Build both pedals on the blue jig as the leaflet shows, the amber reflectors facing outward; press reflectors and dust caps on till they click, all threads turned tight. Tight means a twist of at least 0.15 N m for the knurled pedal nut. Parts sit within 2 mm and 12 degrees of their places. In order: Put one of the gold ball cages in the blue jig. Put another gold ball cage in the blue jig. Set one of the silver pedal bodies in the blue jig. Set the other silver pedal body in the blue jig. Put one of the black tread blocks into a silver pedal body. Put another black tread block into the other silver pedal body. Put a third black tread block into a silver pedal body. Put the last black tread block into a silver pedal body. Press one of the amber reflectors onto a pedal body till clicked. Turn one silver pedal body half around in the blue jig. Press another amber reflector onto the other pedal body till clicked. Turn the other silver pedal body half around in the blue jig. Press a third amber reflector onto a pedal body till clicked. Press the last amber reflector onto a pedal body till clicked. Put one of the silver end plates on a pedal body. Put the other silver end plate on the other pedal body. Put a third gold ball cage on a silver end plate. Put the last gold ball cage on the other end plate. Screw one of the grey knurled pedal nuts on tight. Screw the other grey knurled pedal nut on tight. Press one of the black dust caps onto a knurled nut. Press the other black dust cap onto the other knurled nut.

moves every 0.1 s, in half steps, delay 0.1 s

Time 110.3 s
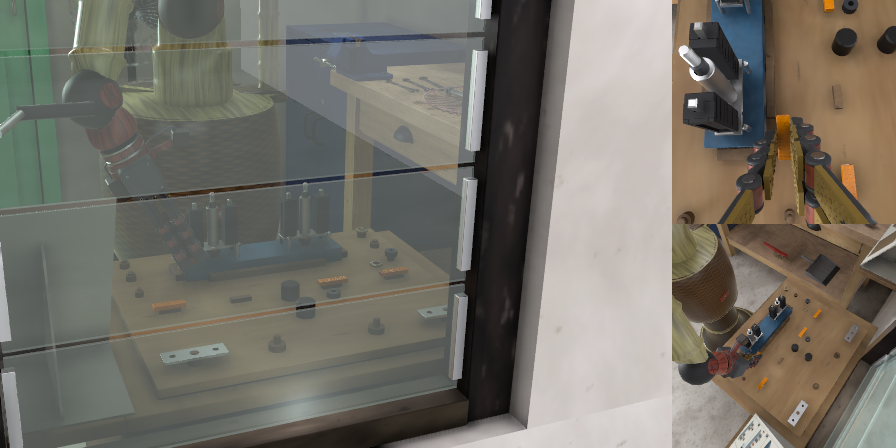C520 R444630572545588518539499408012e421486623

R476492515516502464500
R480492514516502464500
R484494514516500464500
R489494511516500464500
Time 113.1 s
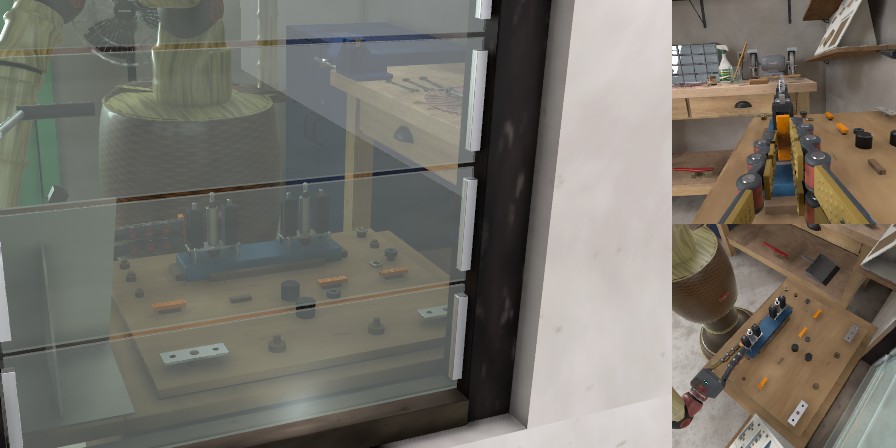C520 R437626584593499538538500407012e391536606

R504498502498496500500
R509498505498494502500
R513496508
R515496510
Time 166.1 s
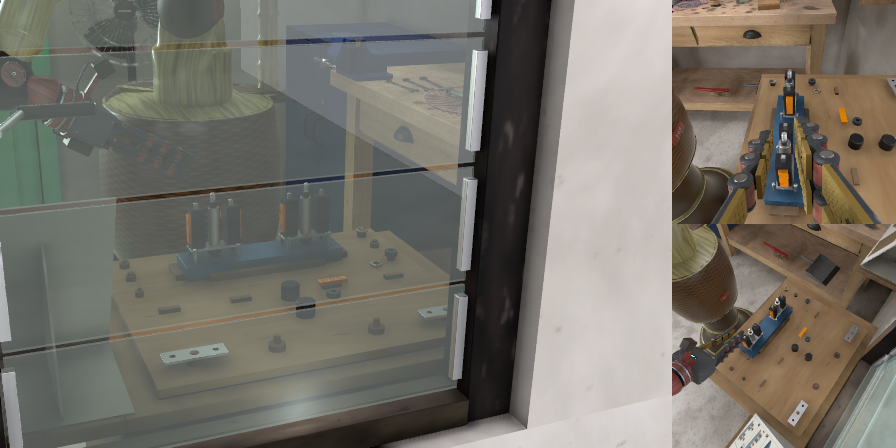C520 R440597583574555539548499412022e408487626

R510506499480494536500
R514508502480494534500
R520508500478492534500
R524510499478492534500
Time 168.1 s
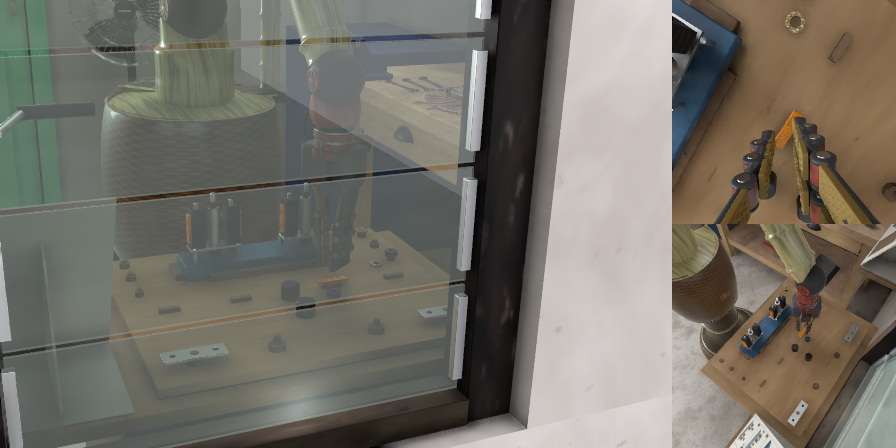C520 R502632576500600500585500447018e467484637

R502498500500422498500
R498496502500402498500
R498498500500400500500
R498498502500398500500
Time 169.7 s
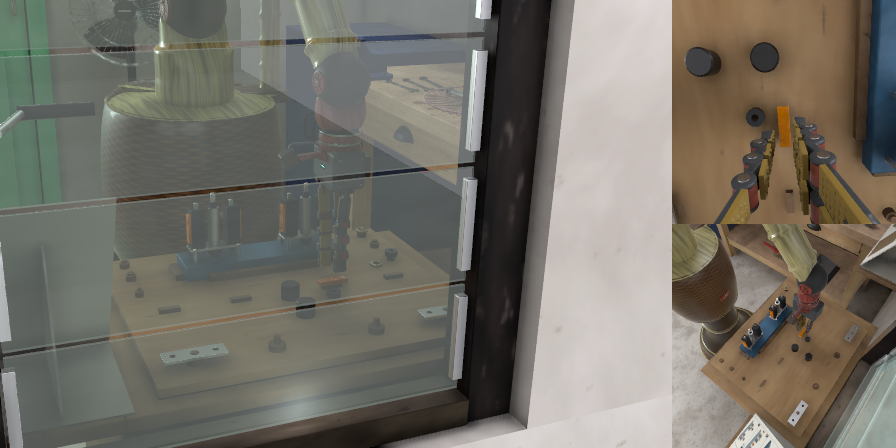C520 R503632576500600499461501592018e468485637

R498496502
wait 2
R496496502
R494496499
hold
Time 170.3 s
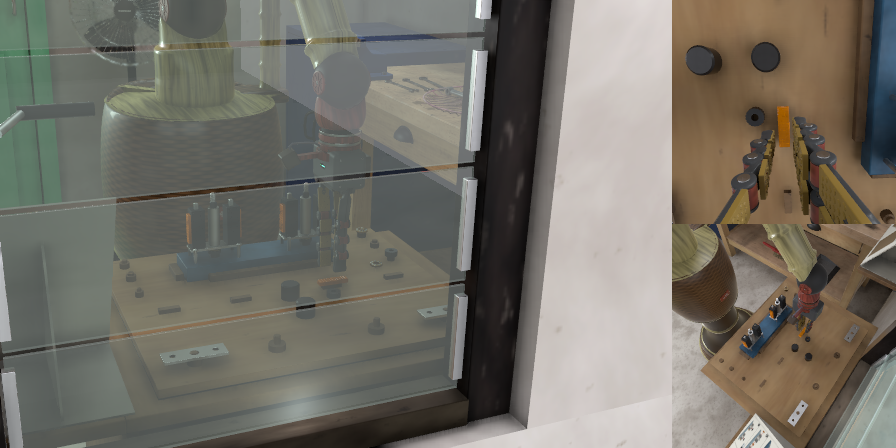C520 R503632576500600499461501592018e468485637

hold
hold
R498512502
R498526504500500498500
R498530504
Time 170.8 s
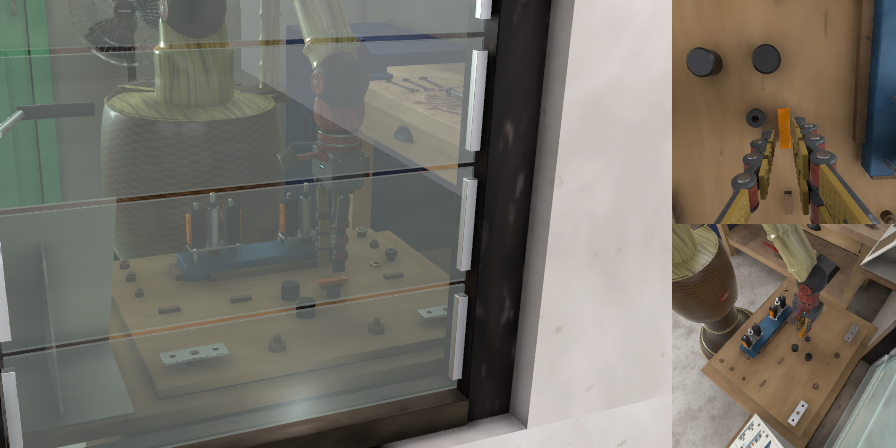C520 R503633576500600499461501592018e468485636

R498518500
R496508502
R496500502
hold
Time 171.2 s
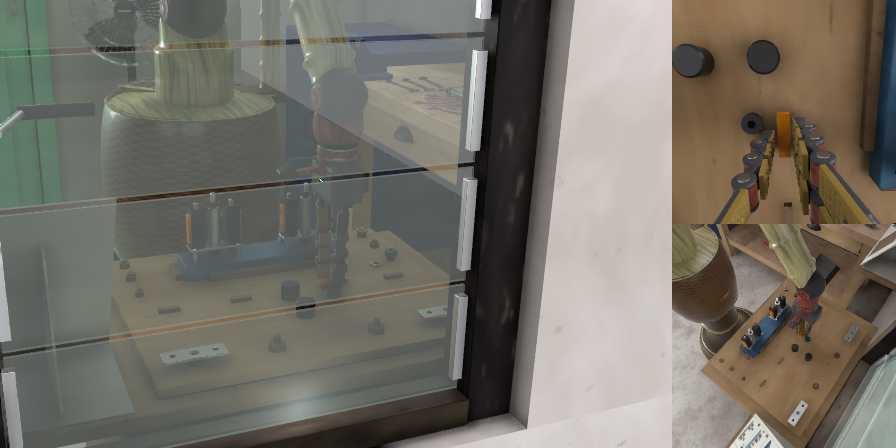C520 R503638576500600500461501592018e469488635

R498496500498500500482
hold
hold
R498496502
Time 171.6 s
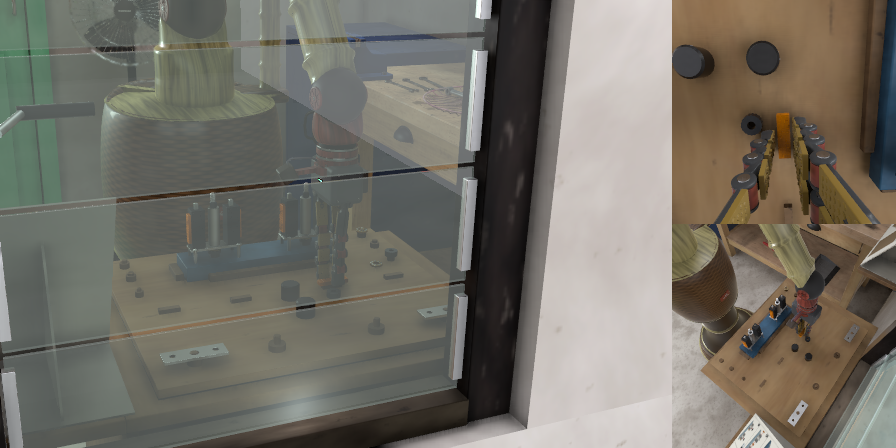C520 R503638576500600499461501592018e469488635

hold
hold
hold
hold
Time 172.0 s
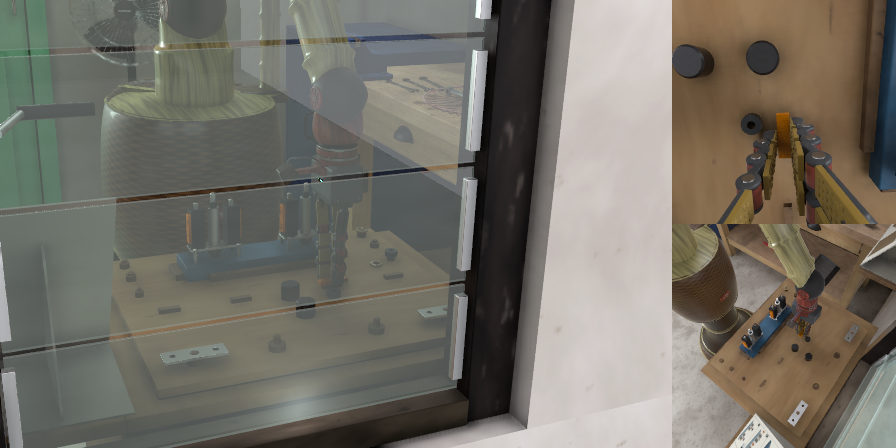C520 R503638576500600499461501592013e469488635

hold
hold
R502480514500500504500
R509466529495500509500
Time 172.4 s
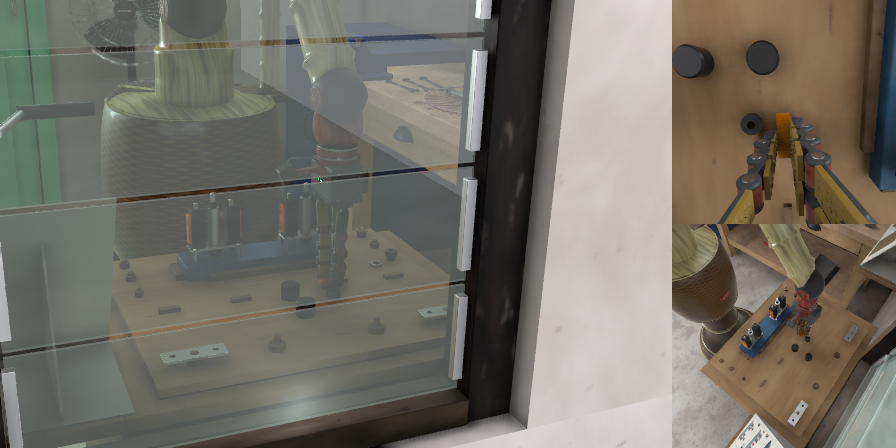C520 R503638576500600499461501592012e469488635

R518466556490500521500
R523478579486500533500
R528486590486500539500
R531486586484500538500
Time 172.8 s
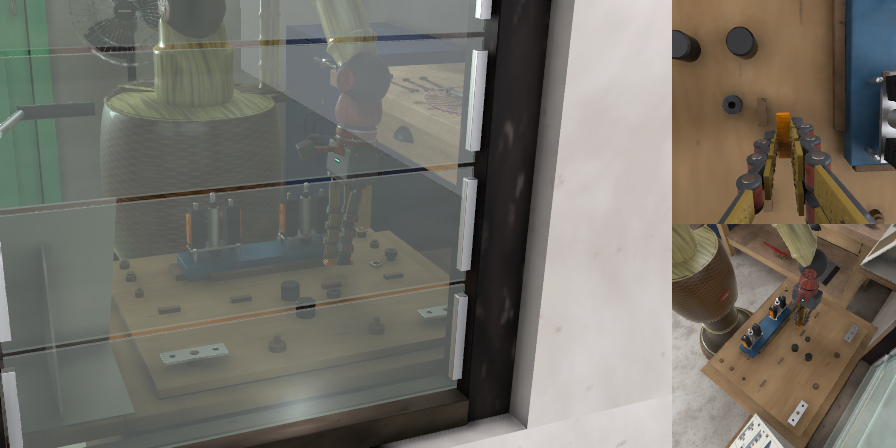C520 R506633586488599493461501592012e475483644

R524488577486500537500
R519488567484500536500
R514490556484500536500
R513490548484500536500
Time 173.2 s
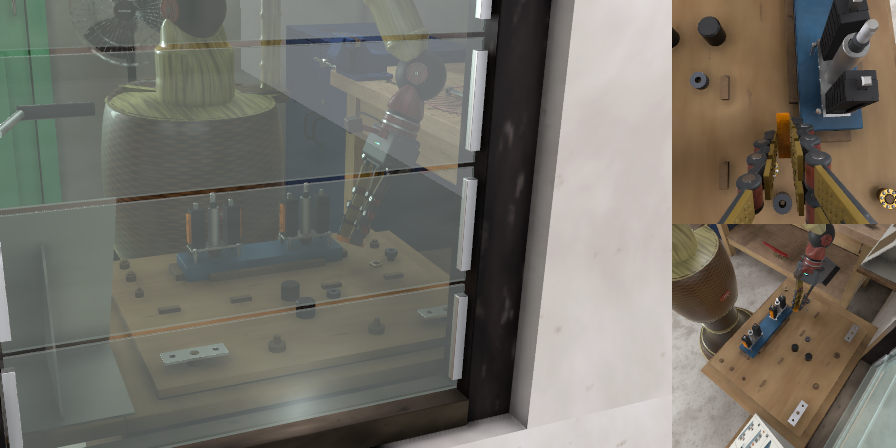C520 R513631602462591483461501592012e488485655

R510492539486502537500
R506492533486500537500
R505494527484500536500
R504492523484500536500
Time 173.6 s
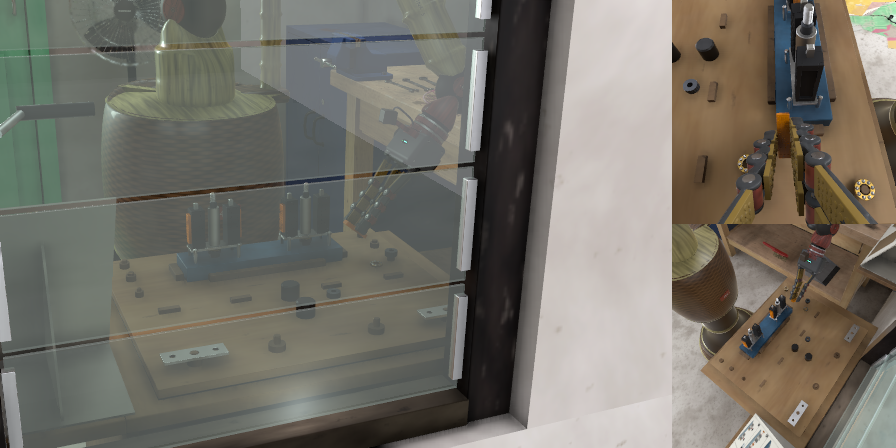C520 R515629610441576474461501592012e501494661

R502494518484500536500
R498494514484500536500
R497496512484500538500
R497496510484500538500
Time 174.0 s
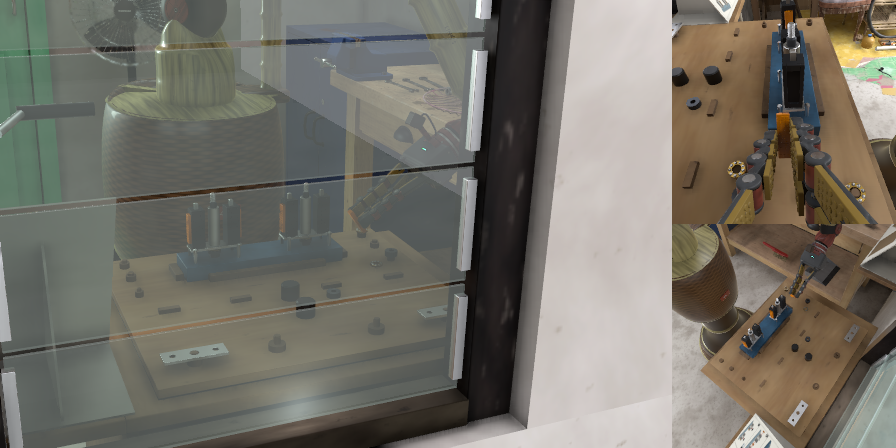C520 R517628614424555466460501592012e512506664

R493496507484500538500
R491494505484500536500
R486494502484500536500
R478494502484502536500
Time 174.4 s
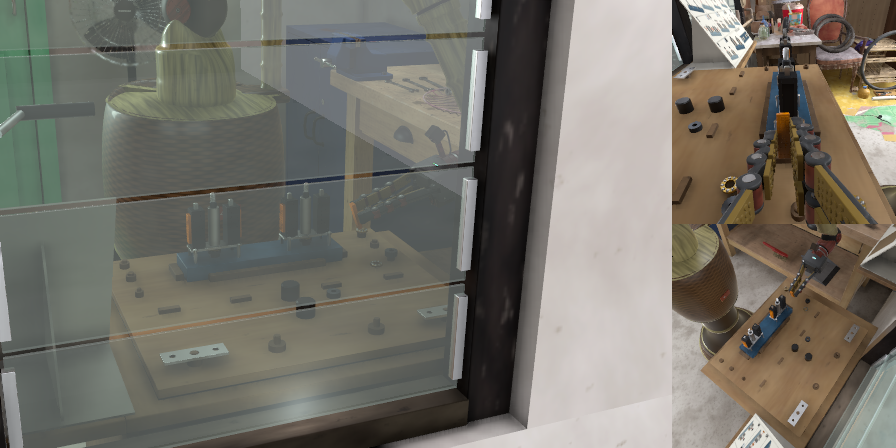C520 R516628616412529462460501592012e521521666

R468496496486500533500
R461496490489500527500
R459496487494500517500
R465496488497500510500
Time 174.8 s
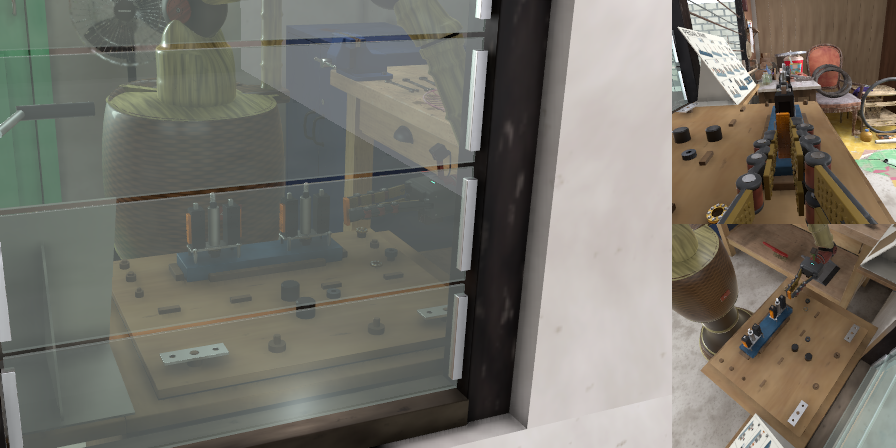C520 R511627615408505460460501592012e524534664

R478496496
Re494516497
hold
R498498500
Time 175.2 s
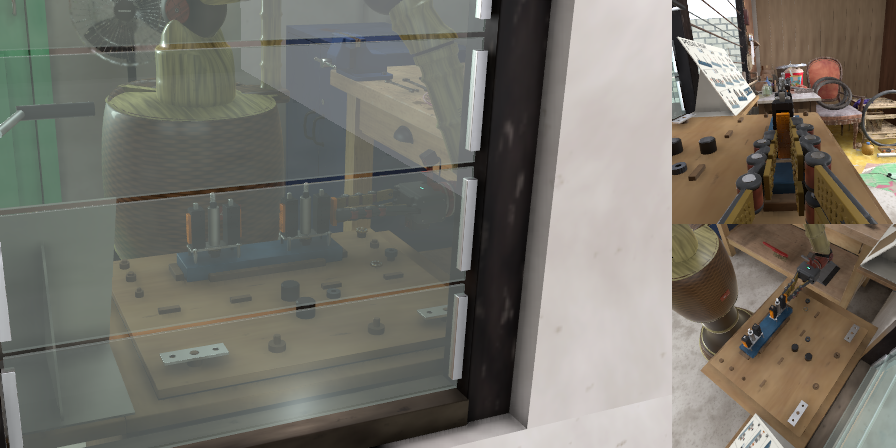C520 R507627614408501460460500592012e523535662

hold
hold
hold
R492496499
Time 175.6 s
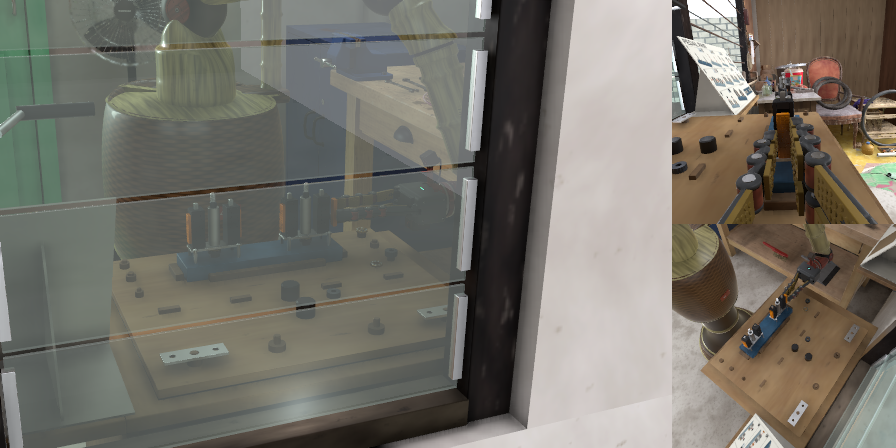C520 R507627613408501460460500592012e523535662

R486496496500498502500
R484496496
R484496496
R483496494
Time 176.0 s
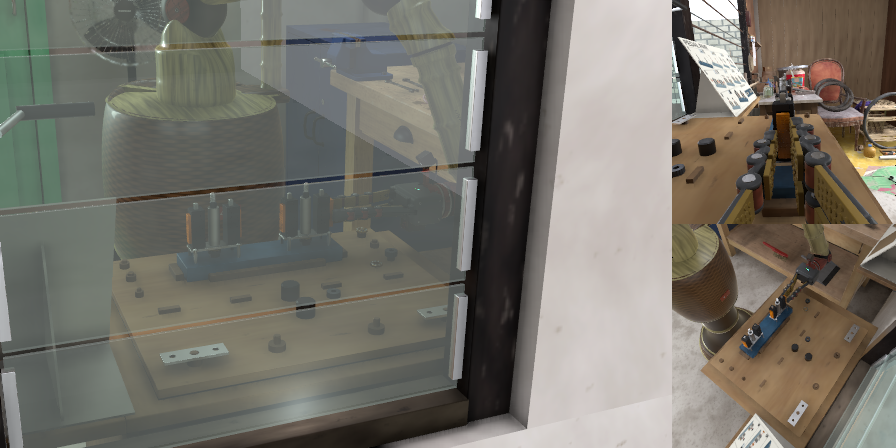C520 R505627613409500460460500591012e522535662

R481498494
R479498494
R473498491
hold
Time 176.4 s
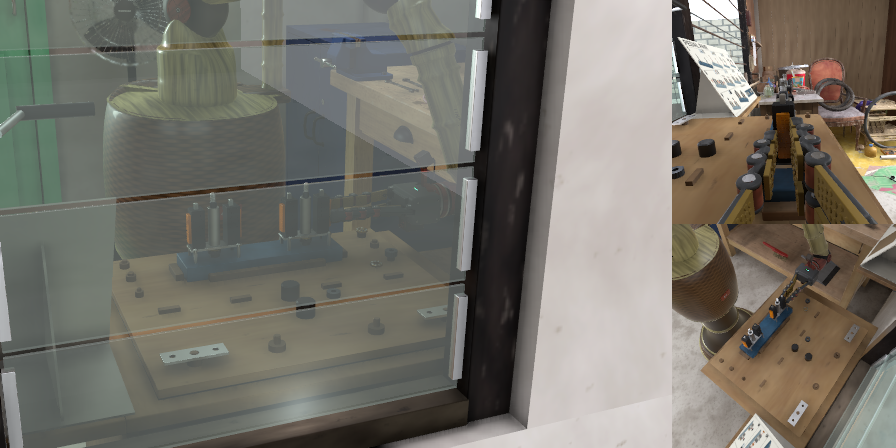C520 R504627612409500459459500591012e522534661

R477498493
R486498498
R496498502
R502498504
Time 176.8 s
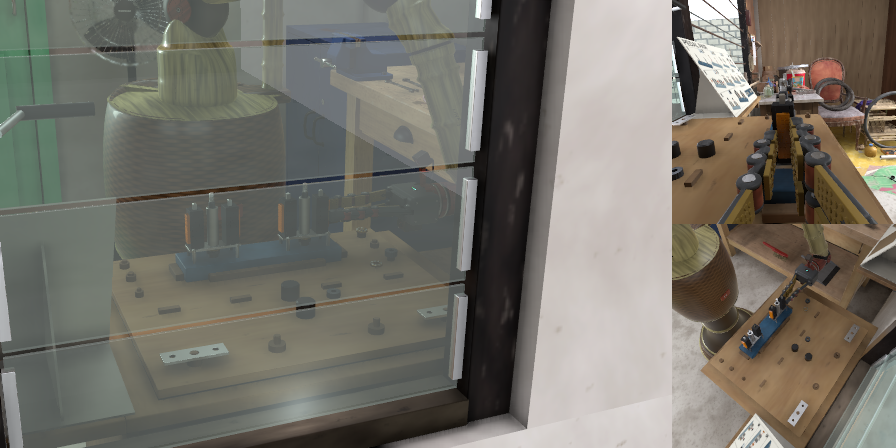C520 R504627612409500459459500591012e521534661

R507498507
hold
hold
hold
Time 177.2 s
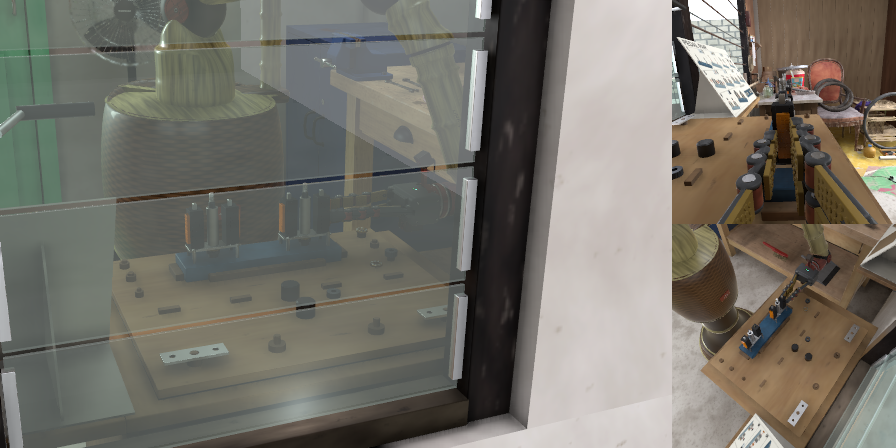C520 R504627612408500460460500592012e522535661

R498496502500498500500
R494496501500496500510
R492496499500496500500
hold
hold
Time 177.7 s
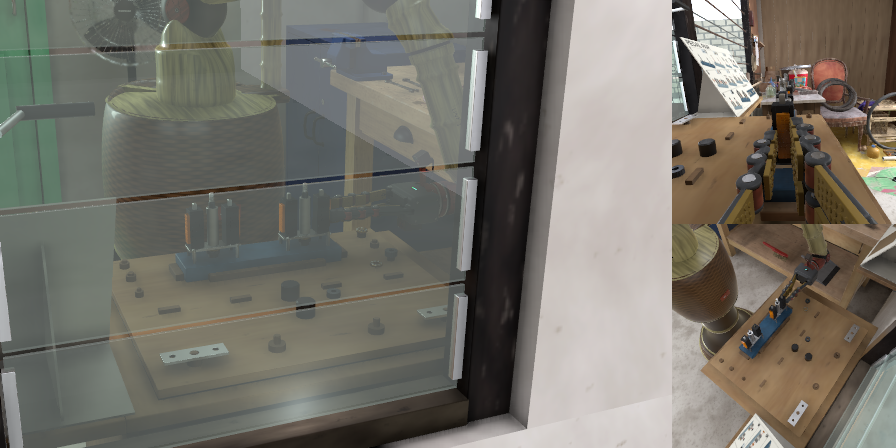C520 R504627612409500458458500591012e522534662

hold
R498498502
R502498502
R518498502500500498500
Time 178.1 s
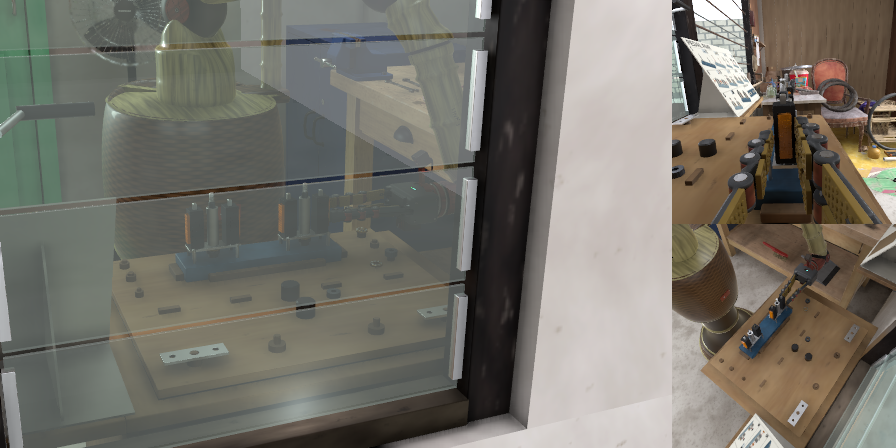C520 R504627612409500458458500591022e522534662

R534496500503500494517
R532498500508500483500
R516498498513500471500
R502498498516500466500
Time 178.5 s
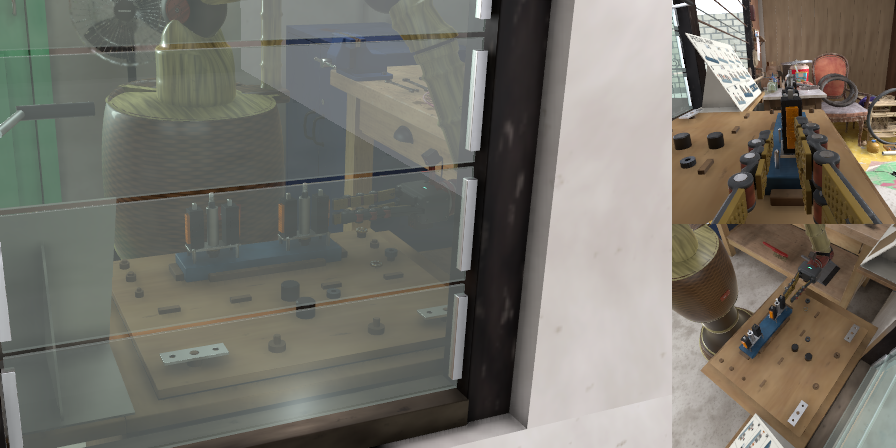C520 R509627612409505458458500591022e523533663

R498498500516502464500
R498500502516502464500
R500500502518502464500
R500500502518502464500
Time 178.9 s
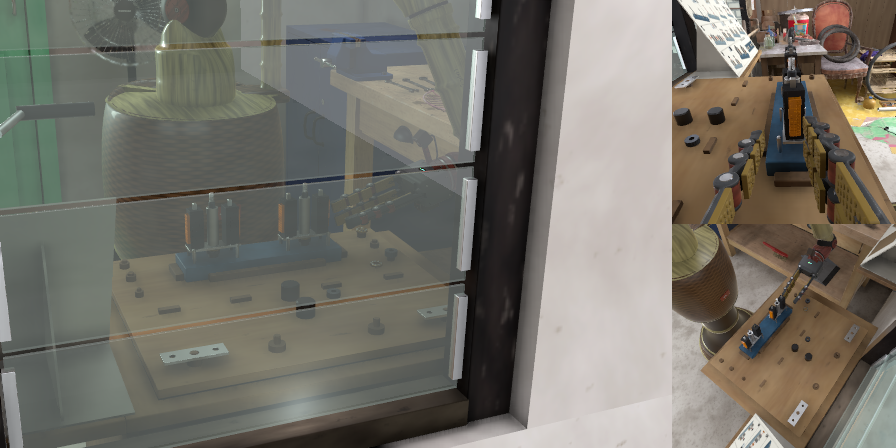C520 R510628612414531460458501591039e517518663

R500498502518502464500
R500498502516502464500
R502498500516502464500
R502498496516502464500
